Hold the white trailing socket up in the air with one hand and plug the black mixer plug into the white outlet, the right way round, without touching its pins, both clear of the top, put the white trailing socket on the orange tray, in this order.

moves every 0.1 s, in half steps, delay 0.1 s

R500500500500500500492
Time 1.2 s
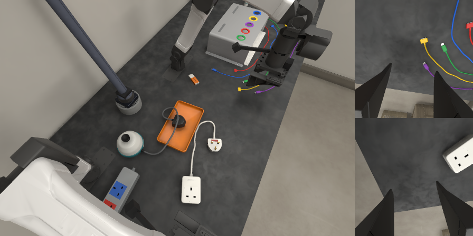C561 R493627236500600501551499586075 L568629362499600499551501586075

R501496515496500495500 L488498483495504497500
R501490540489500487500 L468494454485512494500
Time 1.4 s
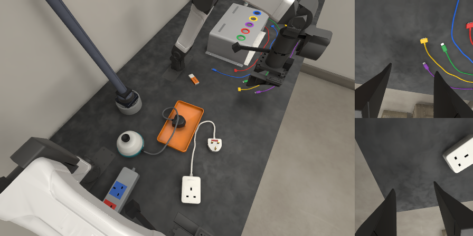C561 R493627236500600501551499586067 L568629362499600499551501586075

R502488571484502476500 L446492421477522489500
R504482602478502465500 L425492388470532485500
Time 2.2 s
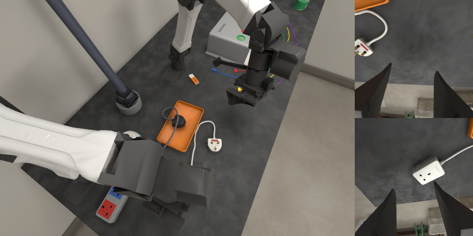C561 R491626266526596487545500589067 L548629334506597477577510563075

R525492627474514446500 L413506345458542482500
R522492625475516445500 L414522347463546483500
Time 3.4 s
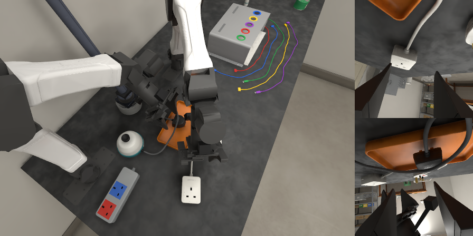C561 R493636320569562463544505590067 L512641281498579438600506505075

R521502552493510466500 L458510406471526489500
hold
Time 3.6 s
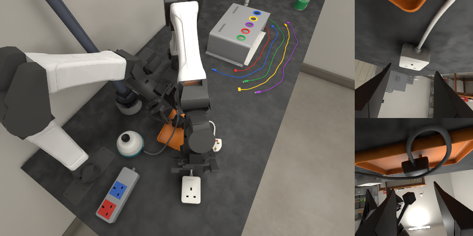C561 R494637325573556461546503589067 L508643275496576435600504498075

R513492513 L487492449
hold
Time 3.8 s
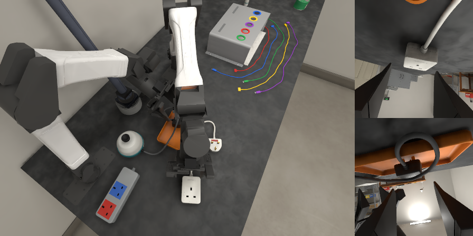C561 R495637327575553460547501588067 L507644273495574433600503496075

hold
hold
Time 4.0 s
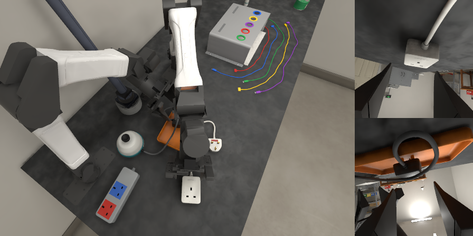C561 R495637326575552459548500588067 L507642271495572431600502495075

R507496502 L497500478
R511500490498504494500 L504512475494504500500
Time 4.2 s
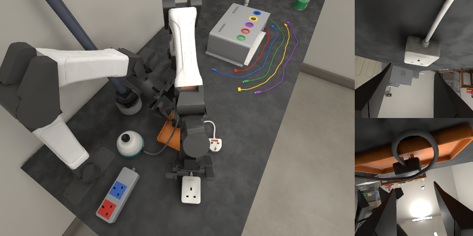C561 R495637326575552459548500588067 L507642271495572431600502495075

R517508475501504496500 L515524470492502501500
R517534473500504500500 L519536462
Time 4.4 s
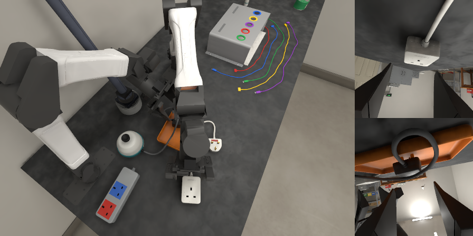C561 R496637326575551458549500587067 L507643271495572430600502495075

R512562473497502505500 L518546458
R509568476 L514550460494498500500
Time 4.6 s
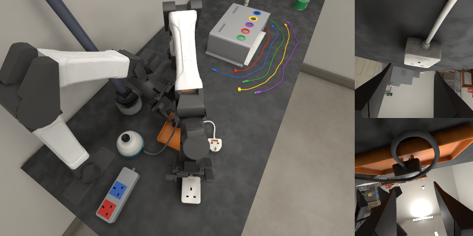C561 R497639324574551457550501587067 L508645269495571430600502495075

R507564489 L508546461493496498500
R506556500 L503534463493496498500
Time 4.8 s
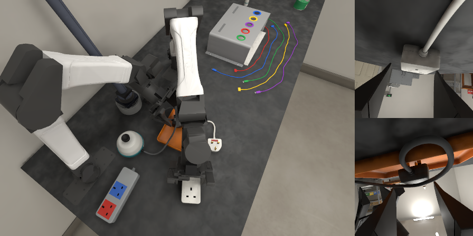C561 R497642322574551456550502586067 L509650268495572431600502495075

R505548503 L501522464
hold
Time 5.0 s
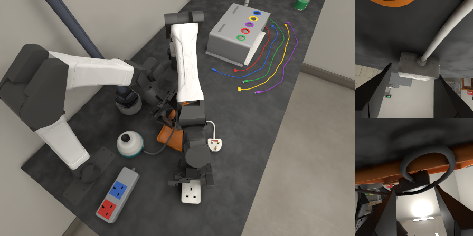C561 R498645323574551457550501587067 L508652267495572430600502495075

R501532497 L503506472
R499528496498498507500
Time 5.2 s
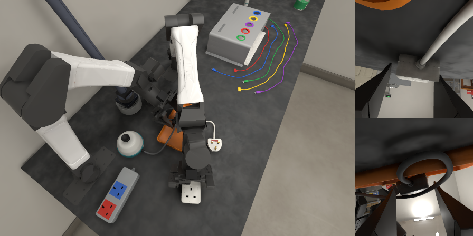C561 R498645323575551457550500587067 L508653266496571430600502496075

hold
L502500480
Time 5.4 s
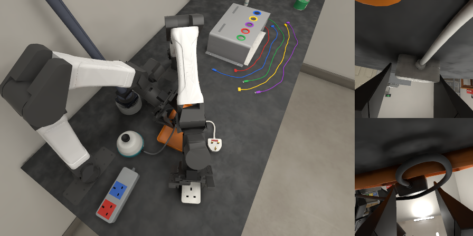C561 R498646323575551457550500587067 L509652266496571430600501496075

R494522496498498507496 L503502482496498499494
R493522498 L504506486498500501500
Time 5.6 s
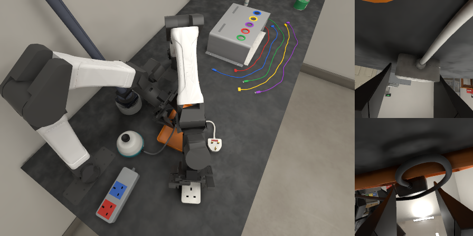C561 R498646323575551457550500587063 L509652266496571429600501496073

R491524503500500506500 L507510489503502501500
R489524504
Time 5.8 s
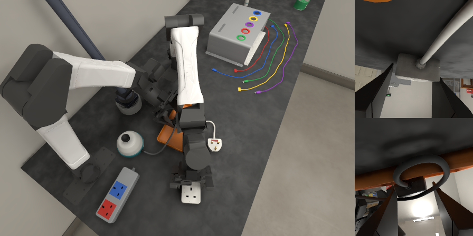C561 R498646323575551458550499587063 L509652266496571429600501496069

L506510487
hold
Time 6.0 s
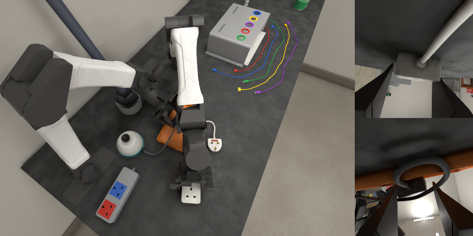C561 R498646324575551458550499587063 L509652265496570429600501496069

R490522501500500506500
R489522499 L504516499
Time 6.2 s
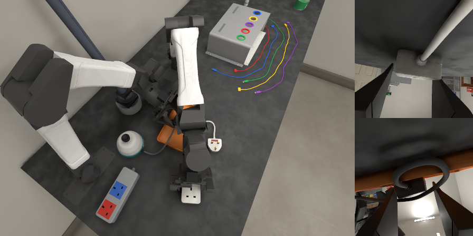C561 R498646324575551458550498587063 L509652264496570429600501496069

hold
R489522499498498507460 L504516499504502501460
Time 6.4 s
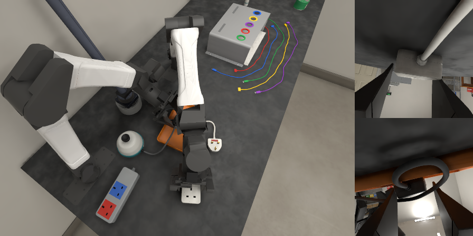C561 R498646324575551458550498587063 L509652264496570429600502496069

R491522499498498507460 L504514499504502501460
R492522501498498507460 L503512497502502499460
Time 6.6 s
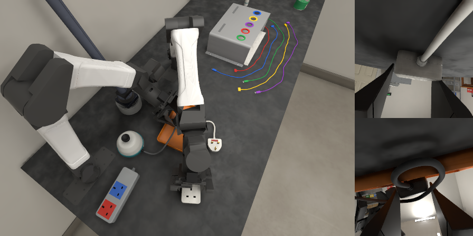C561 R498646324575551458550498587050 L509652264496570429600501496060

R491522499498498507490 L503512497503502501490
R491522499498498507490 L503512497503502501490
R491522499498498507490 L503512497503502501490
R492516501 L504504499502504499500
R494480508501496504500 L499464504497510499500
R496440514504492501500 L497422516495520497500
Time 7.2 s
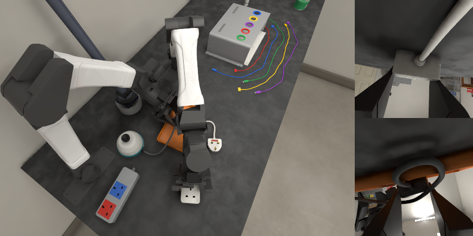C561 R498646324575551458550498587049 L509652264496570429600501496059

R494404513506490500500 L490406541497534497500
R488372508506486500500 L487396568499546496500
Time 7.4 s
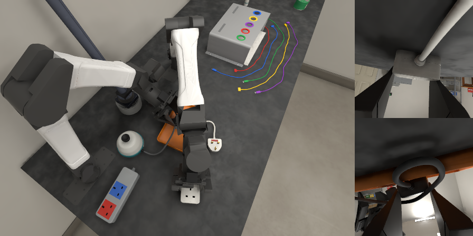C561 R498646324574552458550499587049 L509652265494571429600501493059

R478358497504480501500 L485396583496556495500
R467366482499474504500 L487414593496562495500
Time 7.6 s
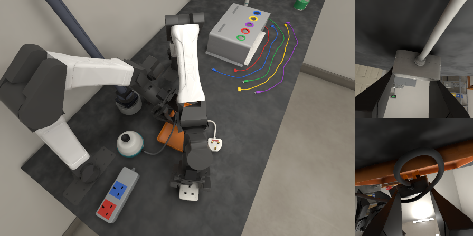C561 R498639324575553461548497588049 L508646268489571430599501486059

R456390476497466505500 L485450600500566494500
R456408481499458503500 L482482605504568494500
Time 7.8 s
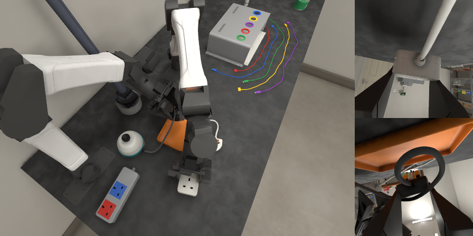C561 R496631323577554464544496589049 L508638272483569430597498475059

R457430478501456502500 L481496607504568494500
R458454474498454501500 L478494606503570495500
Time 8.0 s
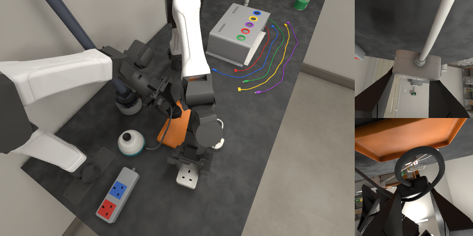C561 R493624322578555470538495592049 L508638278475571434593498463059

R468470479498460501500 L481484603498570494500
R480476490499466498500 L481476597496570495500
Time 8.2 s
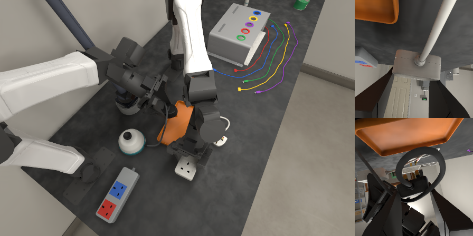C561 R489622319580556477530496595049 L507640285467573440587498451059

R491480499501474496500 L483472596494570496500
L482476599494572496500
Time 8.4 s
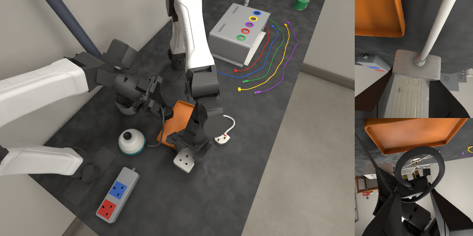C561 R487621317580557483523497597049 L506639291461573444580497440059

L480482604496572495500
L479484608497572497500
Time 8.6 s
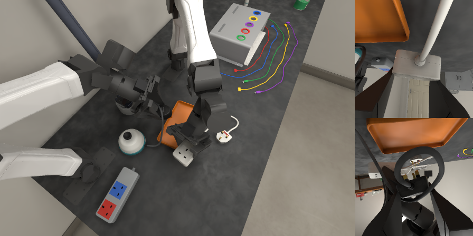C561 R486621317581557486519498598049 L506638296455573449571496430059

L478486606497570497500
R507486502 L476484605497570497500
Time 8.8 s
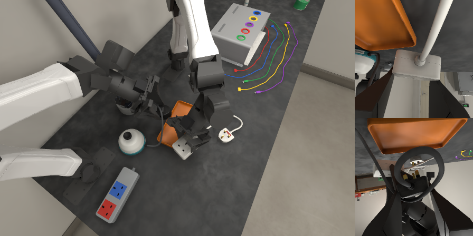C561 R486621318581557487518498598049 L505638301449574456561495421059

L473482597496570495500
L468482587497572492500
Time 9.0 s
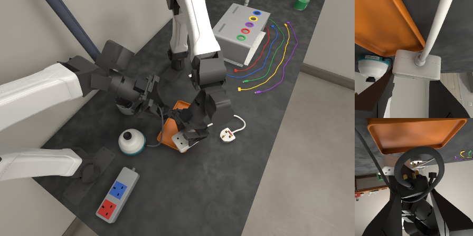C561 R486621318581557487517498598049 L505638307445575464550495414059

L456494571500570494500
L444506554504568494500
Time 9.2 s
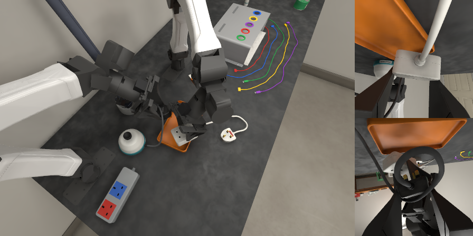C561 R486621318581557487517498598049 L503638312442576472538495408059

L439506533503558495500
L439508514503548495500
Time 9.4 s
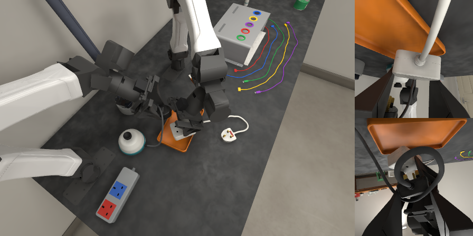C561 R486621318581557487517498598049 L500639317439577481525496403059

L454508502501534496500
hold
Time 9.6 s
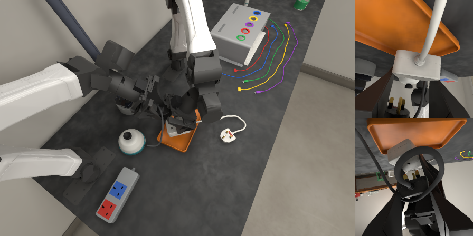C561 R486621318581558487517498599049 L495639318438578488514496401059

hold
L486498496
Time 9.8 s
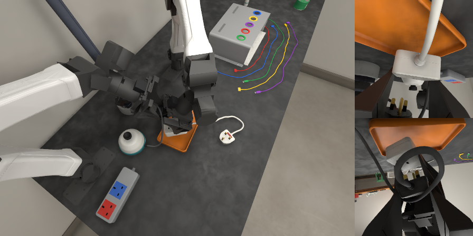C561 R486622318580559488516499599049 L495640318439578490511496401059

L488498496500508500500
L488498496
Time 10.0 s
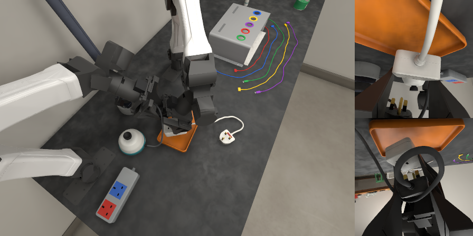C561 R486622318580559488515499599049 L495640318439579490510496401059

R513480496 L485496499501508502500
R510496492504498488500 L475488506498510507500
R506512487507494489500 L463478516496512512500
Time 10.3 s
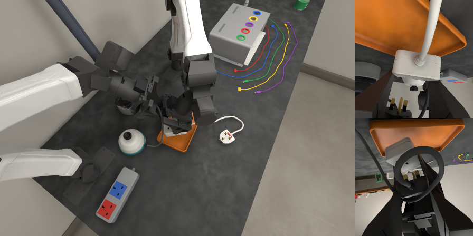C561 R486622318580559488515499599049 L495640318439579491510496401059

R506520485508492487500 L458474520496512514500
R508522485508492487500 L458472518495512516500
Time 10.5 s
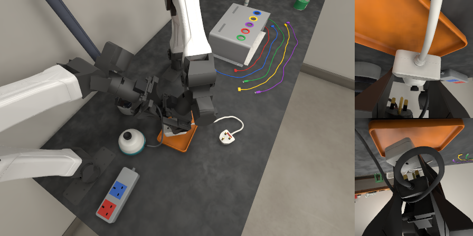C561 R485623318581558490514498599049 L494640319438578492508496400059

hold
R508504499 L473476513
